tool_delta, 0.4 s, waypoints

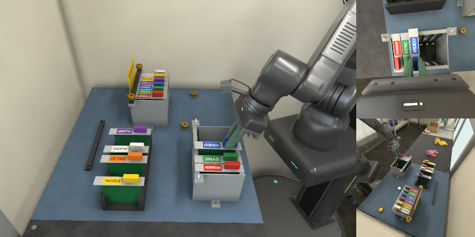R 138 492 493, -36 93 1, 1 0 100, 12. Camera 650, 0 64 77, 100 -1 0

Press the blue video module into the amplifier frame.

R489501525500500500488
